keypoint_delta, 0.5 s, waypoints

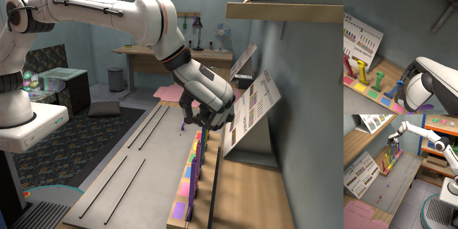R 93 289 551, -2 98 19, 97 7 -23, 0, tips 24 53 154, 26 78 157, 10 64 89, -14 61 79, -31 59 72. Base. Camera 1315, 1 42 91, 100 -3 0

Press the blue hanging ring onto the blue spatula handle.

R496504505503501497503500497t500507497i502490494m500500500r500500500l501500500 B500500500
